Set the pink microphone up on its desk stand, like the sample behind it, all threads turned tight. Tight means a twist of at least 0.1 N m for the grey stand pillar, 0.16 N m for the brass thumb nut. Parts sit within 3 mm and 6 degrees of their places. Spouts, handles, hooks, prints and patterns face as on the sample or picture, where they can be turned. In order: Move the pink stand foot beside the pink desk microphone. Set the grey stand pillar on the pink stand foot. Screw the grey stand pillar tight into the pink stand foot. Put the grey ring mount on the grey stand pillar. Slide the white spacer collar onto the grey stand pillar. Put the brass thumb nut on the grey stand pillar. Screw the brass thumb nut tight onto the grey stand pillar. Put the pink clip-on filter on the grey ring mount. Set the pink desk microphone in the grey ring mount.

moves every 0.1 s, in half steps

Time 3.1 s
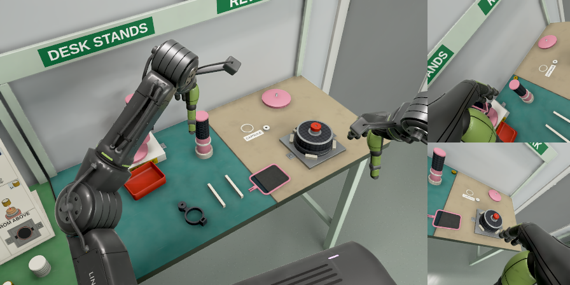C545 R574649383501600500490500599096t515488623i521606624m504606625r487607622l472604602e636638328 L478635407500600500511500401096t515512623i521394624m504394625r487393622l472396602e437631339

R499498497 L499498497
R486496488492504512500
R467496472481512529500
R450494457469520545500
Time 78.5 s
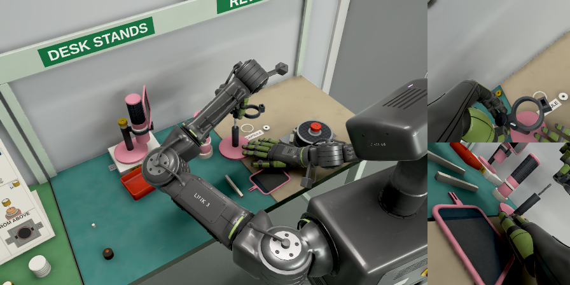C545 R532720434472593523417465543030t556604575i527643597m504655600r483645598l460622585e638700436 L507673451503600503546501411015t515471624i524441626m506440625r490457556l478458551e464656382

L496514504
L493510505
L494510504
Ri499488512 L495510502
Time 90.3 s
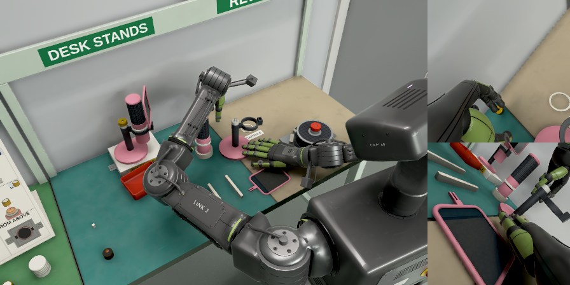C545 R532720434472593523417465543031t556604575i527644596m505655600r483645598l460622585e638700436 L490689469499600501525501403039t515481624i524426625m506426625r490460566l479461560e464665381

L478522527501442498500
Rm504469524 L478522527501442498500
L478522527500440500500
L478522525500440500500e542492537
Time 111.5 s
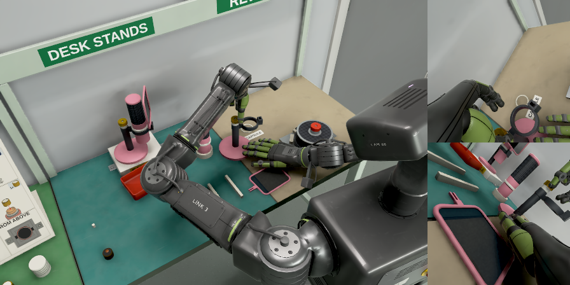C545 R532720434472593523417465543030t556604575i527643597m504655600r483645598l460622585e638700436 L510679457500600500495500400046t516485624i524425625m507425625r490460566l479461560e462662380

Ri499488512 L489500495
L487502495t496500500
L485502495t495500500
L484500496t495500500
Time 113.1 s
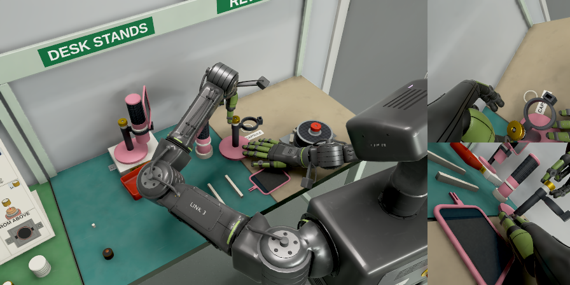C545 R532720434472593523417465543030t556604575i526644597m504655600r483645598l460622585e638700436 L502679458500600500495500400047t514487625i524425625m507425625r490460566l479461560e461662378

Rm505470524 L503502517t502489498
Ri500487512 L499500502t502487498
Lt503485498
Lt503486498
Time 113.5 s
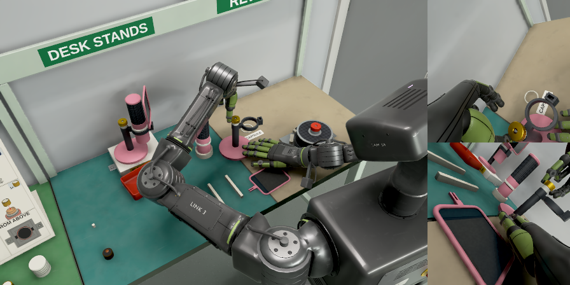C545 R532720434472593523417465543030t556604575i527643597m504655600r483645598l460622585e638700436 L502679459500600500495500400043t513483624i524425625m507425625r490460566l479461560e461662378

hold
Lt503495500
Lt503498500
Lt503500501
L504502506t503501501
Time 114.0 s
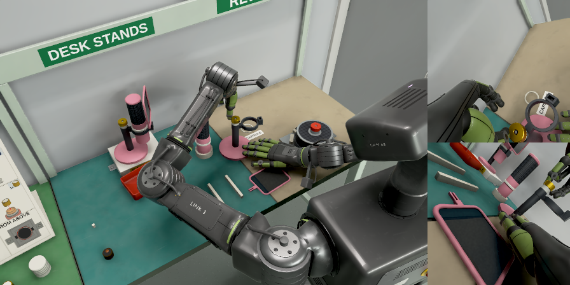C545 R532720434472593523417464543030t556604575i527643597m504655600r483645598l460622585e638700436 L502679459500600500495500400036t514476624i524425625m507425625r490460566l479461560e461662378

Ri500488512 L506502510t503502501
L507502513t504502501
L507504513t504502500
Ri499488512 L510504512t505500500
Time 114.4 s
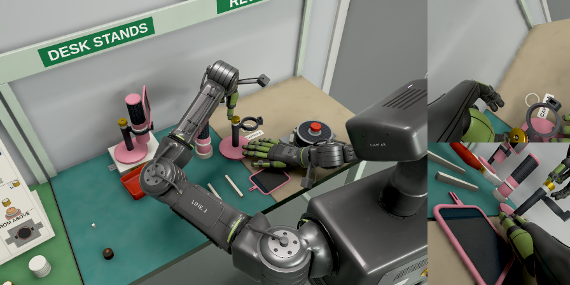C545 R532720434472593523417464543030t556604575i527644597m504655600r483645598l460622585e638700436 L503679461500600500495500400042t512482624i524425625m507425625r490460566l479461560e462662380

L512504511t506499500
Ri499488511 L514504512
L515502510t509496500
L517502506t510495500
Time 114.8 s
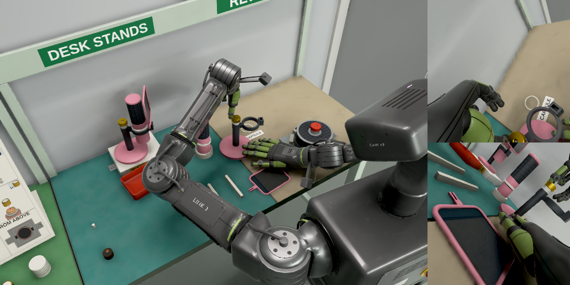C545 R532720434472593523417464543030t556604575i527644597m504655600r483645598l460622585e638700436 L504679462500600500495500400044t510484624i524425625m507425625r490460566l479461560e464662381

Ri500488511 L498502504t512495500
hold
Lt512495500
Lt510494500
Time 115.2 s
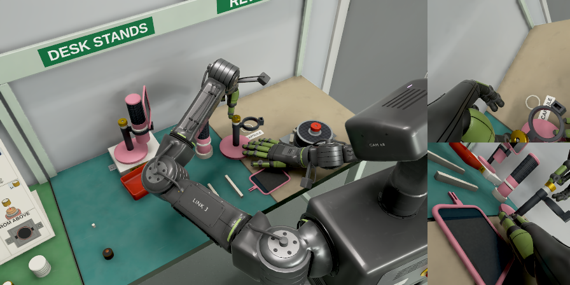C545 R532720434472593523417464544030t556604575i527643597m504655600r483645598l460622585e638700436 L503679462500600500495500400043t514483624i524425625m507425625r490460566l479461560e463662381

Lt510494500
Ri500488512
Rm506470524 Lt510494499
L505502503t507495500i500502500m500502500
L498494504t503494499m500503499
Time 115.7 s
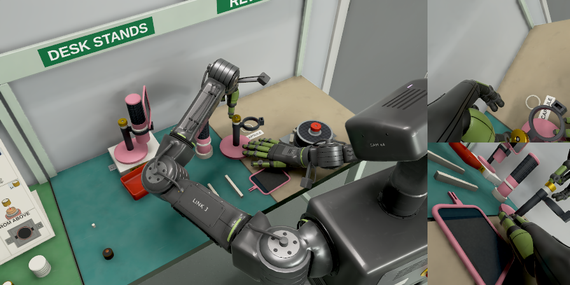C545 R532720434472593523417464544030t556604575i527644597m504655600r483645598l460622585e638700436 L503679462500600500495500400041t515482624i524425625m507425625r490460566l479461560e463662381

L487484503t501490499i500504500m500505499r500500497l500500498
L487478503t499500500i500501500m499500500r499500500l500499500
Ri499487512 L492480498t498502500m500499500l500500501
L511490465r500500502l500500501
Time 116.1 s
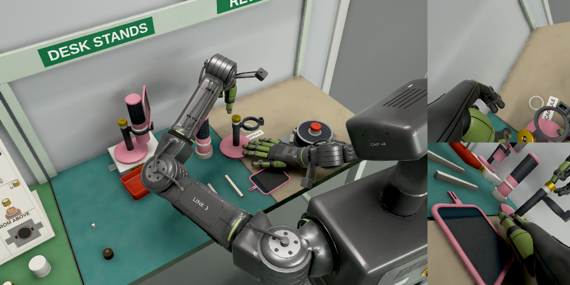C545 R533720435472593523417465544030t556604575i527644597m504655600r483645598l460622585e638700436 L502675463500600500495500400035t515478624i524427625m506427625r490460565l479461559e463660381

L527498424
L522502435m500501500
L509502473
Rm506470524 L501502498
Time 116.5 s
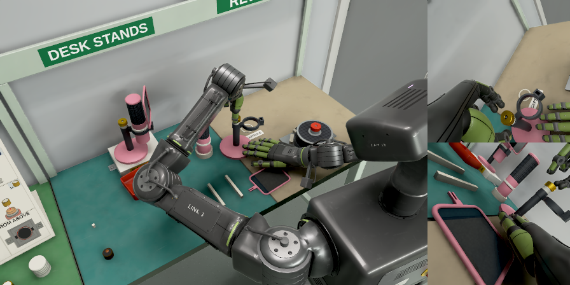C545 R532720434472593523417465544030t556604575i527644597m504655600r483645598l460622585e638700436 L506675451500600501495501400036t515479624i524427625m506427625r490460566l479461560e459661376

hold
hold
L500500504
L503504508
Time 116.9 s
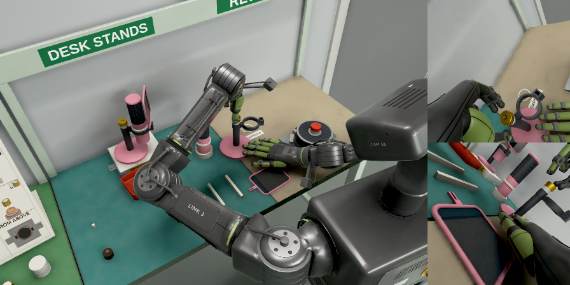C545 R532720434472593523417465544030t556604575i527643597m504655600r483645598l460622585e638700436 L506675451500600500495500400036t515479624i524427625m506428625r490460566l479461560e459661376

Ri499487512 L503514508
L500524504t500498500i500503500m500503500
Rm507469524 L499522502t500496500i500505500m500504500
L497514501m500504500
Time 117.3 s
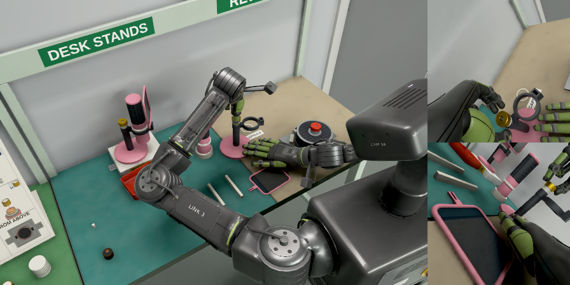C545 R532720434472593523417464544030t556604575i527643597m504655600r483645598l460622585e638700436 L506679452500600500495500400032t515477624i524429625m506430625r490460566l479461560e459663376

Lt500497500i500505500m500504500
L499502502t500497500i500505500m500504500
Ri498487512 L499502502500506500500m500504500
L499502502500516500500t500497500i500505500m500504500
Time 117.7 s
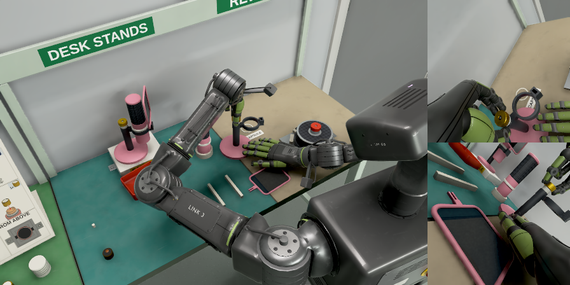C545 R532720435472593523417464544030t556604575i527643597m504655600r483645598l460622585e638700436 L506680452500600500493500400023t515473624i524435625m506435625r490460566l479461560e459664376

L499500502500526500500t500497500i500501500m500504500
L499500502500534500500t500497500i500499500m500504500
L499500502500538500500t500497500m500499500
Ri498488512 L499500502500538500500t500498500i500503500m500501500
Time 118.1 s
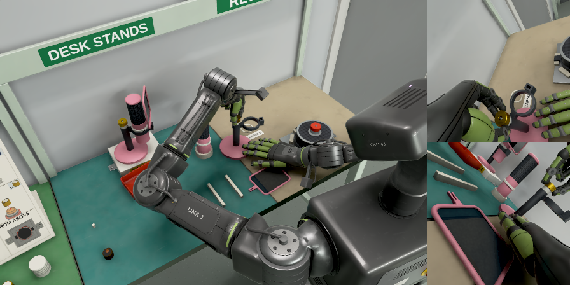C545 R532720435472593523417464544030t556604575i527643597m504655600r483645598l460622585e638700436 L506680452500600500470500405020t516471624i524434626m506437625r490460566l479461560e459665375

L500500500498538499500t500491497i499509498m500505498r500500498l500500498
L500500500498538499500t501483494i498513496m500509496r500500497l501500497
L502500501500540500500t501480493i498513496m500510496
Ri498488511 L502500501500540500500t500480493i498513496m500510496r500500497l501499497
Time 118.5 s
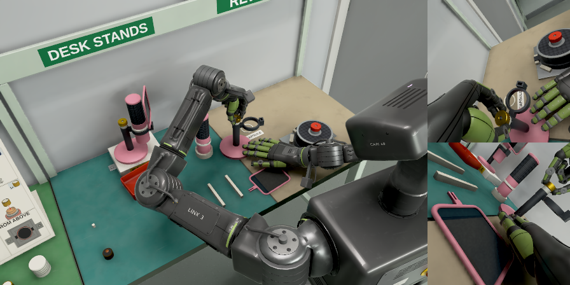C545 R532720435472593523417464544030t556604575i527644597m504655600r483645598l460622585e638700436 L506680452500600500444500417016t517469624i524437625m506439624r490460564l479461557e459666376

L500500500500538500500r500500497
L500500500500540500500l500500498e508496511
L503500499500540500500t498480494r500500497l500500498
L503500499500538500500
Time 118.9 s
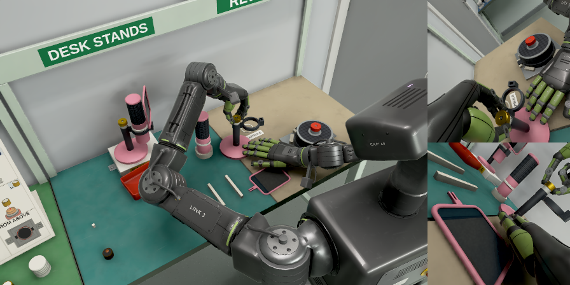C545 R532720434472593523417464544030t556604575i527643597m504655600r483645598l460622585e638700436 L506680453500600500423500437016t518469624i524437626m506440624r490460561l479460555e462666378

L503500499500530500500t497480493m500508497r500500497l500499498
L501500498498520499500
L501500498497516501500
L503500499499514502500t496480493r500499498l500499498
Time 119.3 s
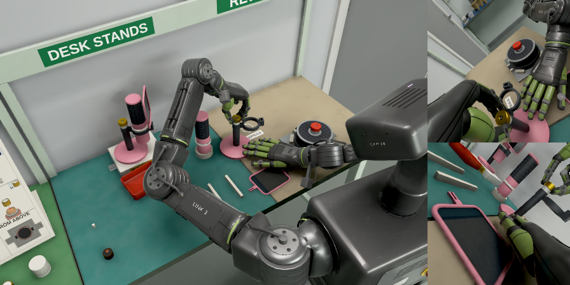C545 R532720434472593523417464544030t556604575i527643597m504655600r483645598l460622585e638700436 L506680453500600500413500451016t519469624i524437626m506440625r490460558l479459553e464666381

L501500498500514500500
L501500498500514500500
L501502498500514500500t494480493r499499499
L501500498497514501500
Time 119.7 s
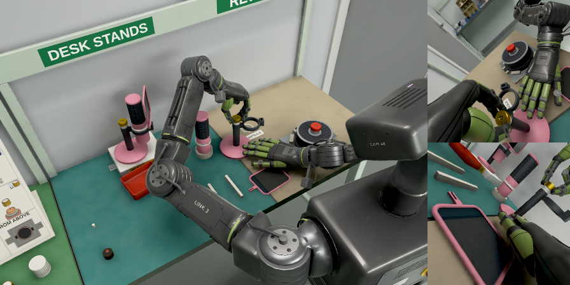C545 R532720434472593523417464543030t556604575i527643597m504655600r483645598l460622585e638700436 L506680453500600501409501460016t519469624i523437626m506440625r490459556l478459551e465665382

L501500498497514501500
L501500498500514500500r500498499
L501500498500514500500
L501502498499514502500
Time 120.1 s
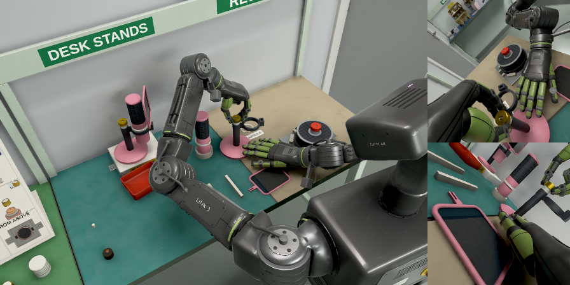C545 R532720434472593523417464543030t556604575i527643597m504655600r483645598l460622585e638700436 L506680453501600500405501469016t518469624i523437626m506440625r490457556l478459551e467665384

L501502498499514502500t493480493m500507497
L501500498500514500500
L501500498498514499500
L500500500500498500500t492480492i499512496
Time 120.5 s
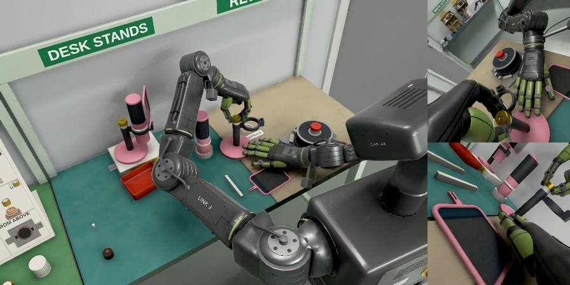C545 R532720434472593523417464543030t556604575i527643597m504655601r483645598l460622585e638700436 L506680453501600500403501478016t518469624i523437626m506440625r490457555l478459551e468664386

hold
hold
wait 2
Ri497489510 Lt494486496i499508498m500505498
Lt498496499i500502499m500501499
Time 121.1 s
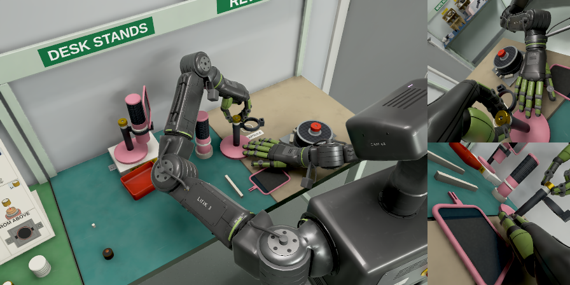C545 R532720434472593523417464543030t556604575i527643597m504655601r483645598l460622585e638700436 L507680453500600501403501474016t518470624i524437626m506440625r490457555l478459551e468665385

Lt500501500i500499500m500499500
R506540496 L497496501t500503500i500496500m500496500
R500528500i497489511 L498480499t499505500i500494500m500493500
R495512502 L502462492t497511500i500489500m500486500r500501502l501502503
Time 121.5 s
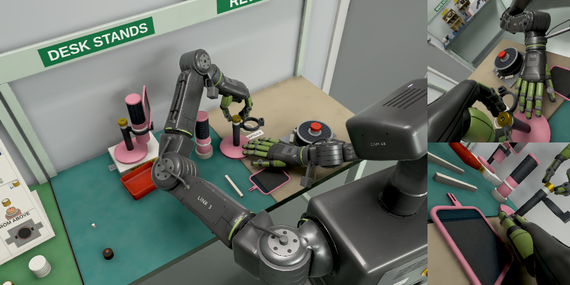C545 R532719435473593523417465544028t556604575i527641600m504652603r483645598l460622585e638699436 L507677452500600501403501474025t518474624i525432626m506435625r490457556l478459551e468664386

R491500504 L512456468t498508500i499492500m501488500r500502506l500502505
R490494506m507474519 L520458438t498505500m501493500r500502504l500501504
R490492506i498496503m506475517 L525462419m500499500r500502507l500501506
R492490503i500502499m504478514 L529466412i500501500e467496463
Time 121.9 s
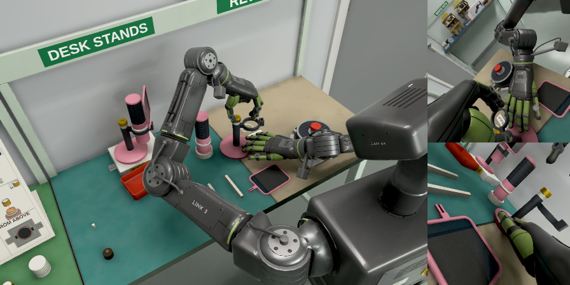C545 R531714436476595521416469545016t556604575i524632607m507638616r483645598l460622585e634696439 L512668439500600501403500475040t516481624i524425626m506426625r490460562l478461557e464662381

R496486500i502509491m503484510 L532468411r500501505
R497482496i502508492m502488507 L533468409497500501500
R502474496i502506494m502494503 L533466409
R511468492i501504496m502498501e494470512 L534466410
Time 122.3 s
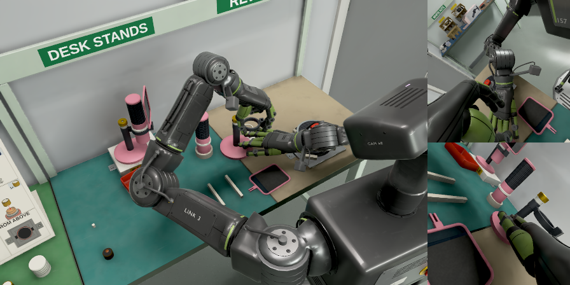C545 R530710436481596518415474545016t556604575i527642599m509628622r483645598l460622585e630692441 L518662419499600500403500475039t516481624i524426626m506426625r490460566l478461559e458661374

R530472484m499508495 L533470418
R550478476m496517488 L528474431
R568470472496500496500m495517487 L521480450
R577452472492500494500m496512490 L515486465
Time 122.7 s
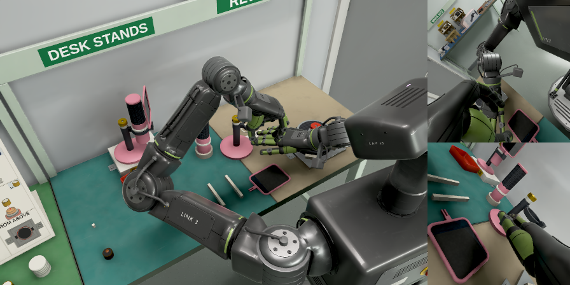C545 R542703430483597516414477546025t556604575i527644597m505645610r483645598l460622585e636688442 L523657406500600500403500475039t516481624i524426626m506426625r490460566l478461559e455658370

R576436478489500490500m498510491 L507494481
R570428490488500487500m499507493
R560424515487500487500 L501498498
R550422539487498487500
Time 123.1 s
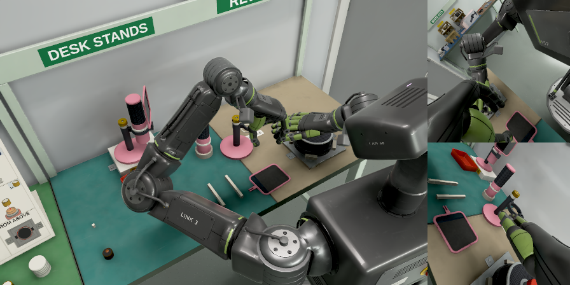C545 R557689431492599508412489547029t556604575i527644597m504653602r483645598l460622585e645677444 L524656404500600500403500475039t516481624i524426626m506426625r490460566l478461559e455658370

R536428548488498487500
R525442548489500490500
R518458540490500493500
R512472529494500495500
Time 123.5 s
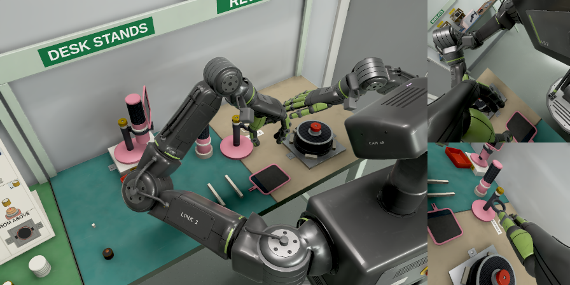C545 R562677440499600500412499547030t556604575i527644597m504653602r483645598l460622585e649668444 L524656405500600500403500475039t516481624i524426626m506426625r490460566l478461559e455658370

R506484514
hold
hold
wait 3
R498498499 L502496496
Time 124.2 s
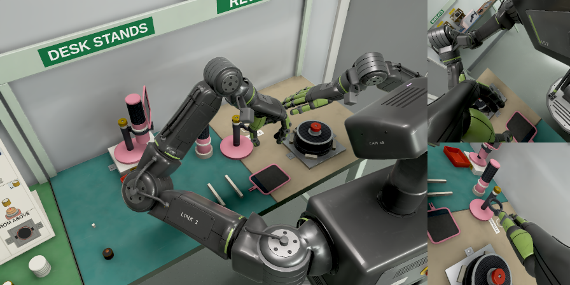C545 R563676442500600500412500547030t556604575i527644597m504653602r483645598l460622585e649667445 L524656404500600500403500475039t516481624i524426626m506426625r490460566l478461559e455658370

L503496495
hold
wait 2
Li500498500
Lt499506502i498491502m500509495
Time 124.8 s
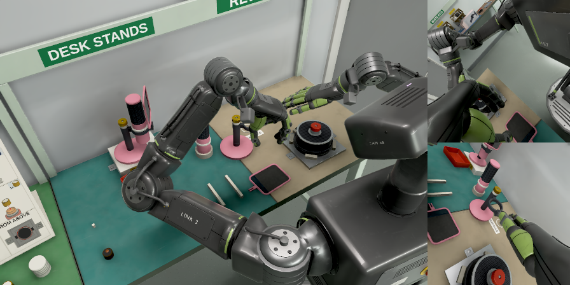C545 R562676442500600500412500547030t556604575i527644597m504653602r483645598l460622585e649667445 L524656404500600500403500475039t516481624i524426626m506426625r490460566l478461559e455657370

Lt499517502i495480501m499521482
Lt500526500i494474499m500529463
Lt500525497i494477496m500521458
Li495487497m501510472
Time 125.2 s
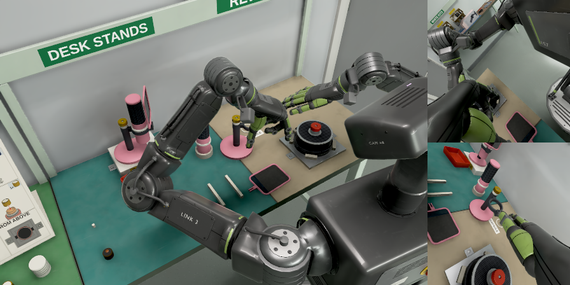C545 R562676442500600500412500547030t556604575i527644597m504653602r483645598l460622585e649667445 L524656404500600500403500475062t515505625i518400626m505455590r490460566l478461559e455657370

Lm501501485
hold
Lm500500496
hold
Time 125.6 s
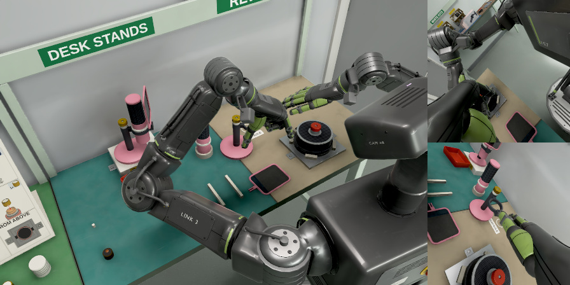C545 R562676442500600500412500547030t556604575i527644597m504653602r483645598l460622585e649667445 L524656404500600500403500475071t515512623i515395624m506457574r490460566l478461559e455657370

Lm500500499
hold
L501500498t500494502i500506502
L498514499500496500500t500484501i500516500
L496534503501492498500t500484498i500515500
L493558505502488496500t500488497i500511496
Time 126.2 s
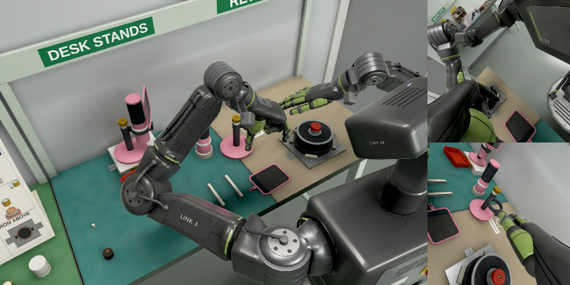C545 R563676442500600500412500547030t556604575i527644597m504653602r483645598l460622585e649667445 L524660405500600500404500472050t515498624i515409625m506456574r490460566l478461559e454660368

L489580508502484496500t501492492i501512484
L488592510502482496500t501489485i501511484e481552448
L488594510502482496500t501490491i500504496e482548442
L488596510502482496500t499493497i500503500m500500498r500499499l501499499
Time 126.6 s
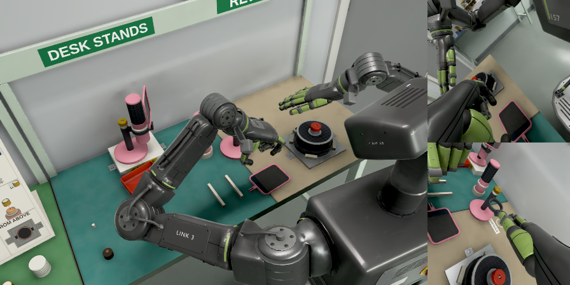C545 R562676442500600500412500547030t556604575i527644597m504653602r483645598l460622585e649667445 L521679407503600501408503460031t516486611i516421611m506456574r490460566l478461559e450671357

L488596510502482496500t500499496i500501497m500500501r500499500l501500501
R501500498 L488586510504482497500t500497498i501505496m500500499r500500499l501500500
L491576509504484497500t500492496i501508496m500500497r500500497l500500498
L495558506501488498500t500502498i500499498m500500501r500500501l500500501
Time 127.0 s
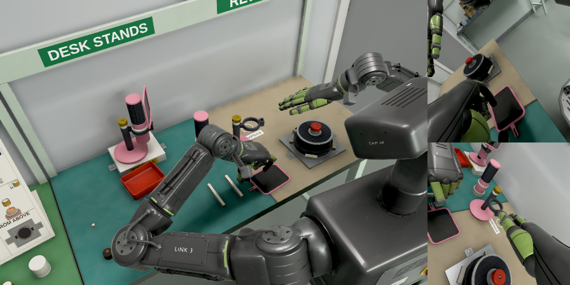C545 R562676442500600500412500547030t556604575i527644597m504653602r483645598l460622585e649667445 L519699409505600503415506448025t516481609i516426609m506456573r490460565l479461559e448680346

L496540503501492498500t500503498m500500502l500500501
L497520501r500500502
hold
L501498498i500499500
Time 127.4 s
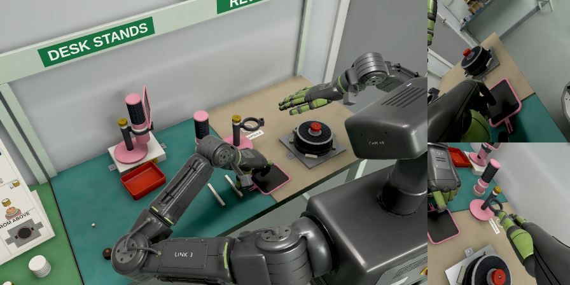C545 R562676442500600500412500547030t556604575i527644597m504653602r483645598l460622585e649667445 L518705410506600503417507445030t516484607i516422607m506456575r490460566l479461560e448682343

hold
L503500499
L503510499
L504524500500498500500
L504530502
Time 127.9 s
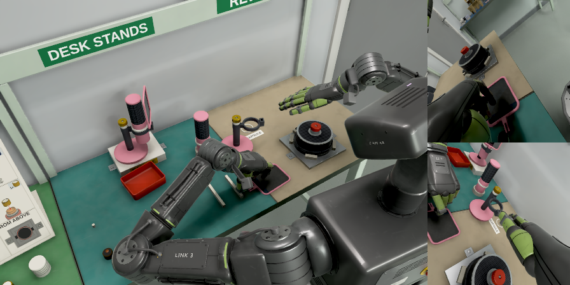C545 R562676442500600500412500547030t556604575i527644597m504653602r483645598l460622585e649667445 L518708410506600503417507445030t516484607i516422607m506456575r490460566l479461560e449683343

L503532499
L503528499
L501520498
L501520498
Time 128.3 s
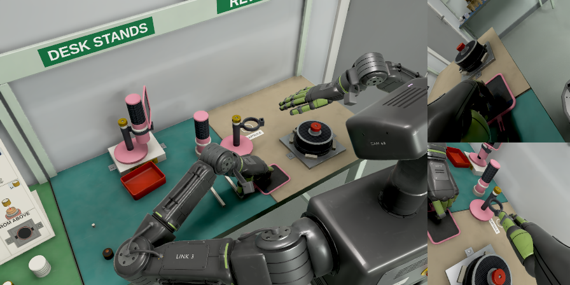C545 R563676441499600500412499547030t556604575i527644597m504653602r483645598l460622585e649667445 L519712410505600504417506444029t515484607i516422607m506456575r490460566l479461560e449685342

hold
hold
hold
L497514496
L499510497503502495500t501495499i500505500
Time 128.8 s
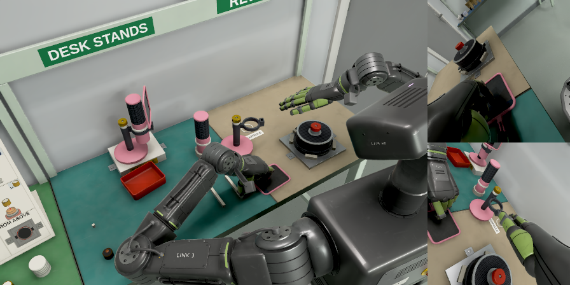C545 R563676441499600500412499547030t556604575i527644597m504653602r483645598l460622585e649667445 L519712410504600503417505444029t515483607i516422607m506456575r490460566l479461560e449685343

Lt502494499
hold
Lt501496500i501505500
Li501505500
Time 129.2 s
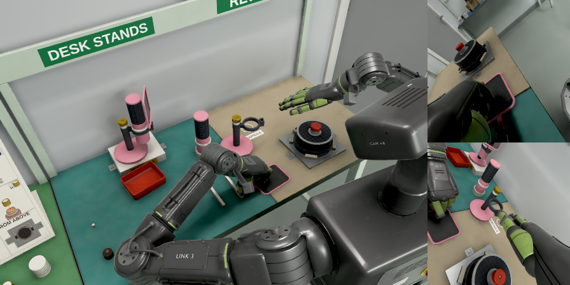C545 R562676441500600500412500547030t556604575i527644597m504653602r483645598l460622585e649667445 L519712410504600504417506445023t516480606i517428607m506456575r490460566l479461560e449685342

hold
Lt501497500i500505500
Lt500501500i500505500
hold
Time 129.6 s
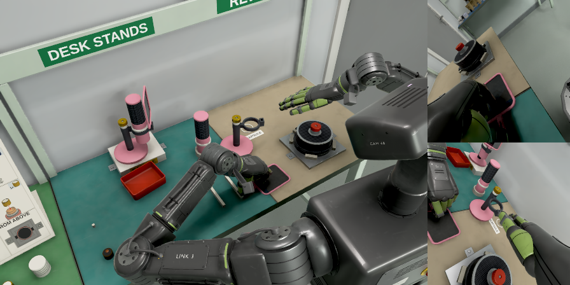C545 R562676441500600500412500547030t556604575i527644597m504653602r483645598l460622585e649667445 L519712410504600504417506445019t516479606i517434607m506456575r490460566l479461560e449685342

Li500505500
Li501505500
Lt501502501
Li501505500
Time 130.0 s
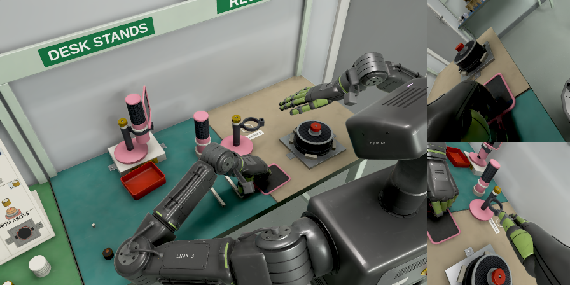C545 R563676441500600500412500547030t556604575i527644597m504653602r483645598l460622585e649667445 L519712411504600504417506445017t516480606i518439608m506456575r490460566l479461560e449685342

Li500505500
Li500505500
Li500505500
L497510496i500505500
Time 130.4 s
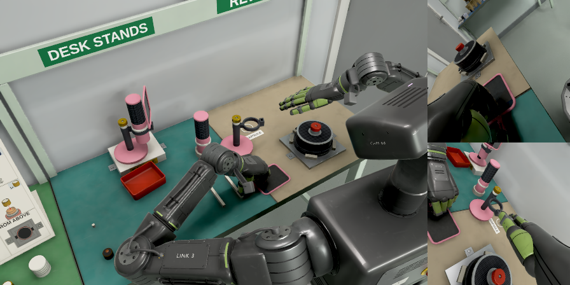C545 R563676442500600500412500547030t556604575i527644597m504653602r483645598l460622585e649667445 L519712411504600504417506445015t516481606i519445608m506456575r490460566l479461560e449685342

L498498499500500500500t501500500i500501500
Lt501497500i501501499m500500498r500500499l500500499
Li500501499m500500497r500500497l500500498
Lm500500497l500500497
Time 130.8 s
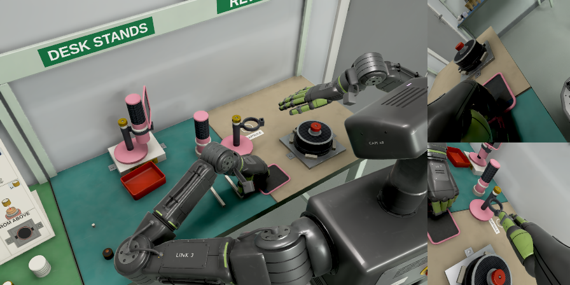C545 R562676442500600500412500547030t556604575i527644597m504653602r483645598l460622585e649667445 L518712411504600503417505445012t517479606i519447607m506456573r490460565l479461559e449685343

Lt500498500i500502500m500500497r500500497
L501498498500500500500t500498500i500502500m500500497r500499498l500499498
Lm500500497r500499498l500499498
Lt500498499i500502499
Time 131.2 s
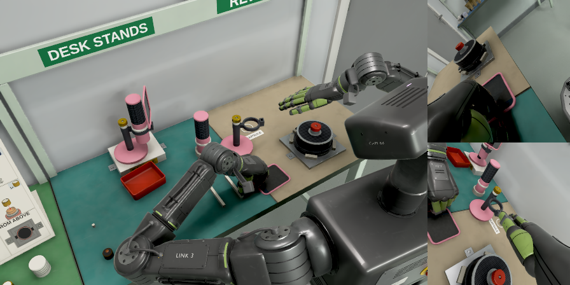C545 R562676442500600500412500547030t556604575i527644597m504653602r483645598l460622585e649667445 L518712410504600503417505445009t517477606i519450607m507456569r490459561l478460555e449685343

Lt500497499
hold
L503502499t500499500i500498501
L501508498501500498500t499504501i498487502m500500502r500500502l500500502
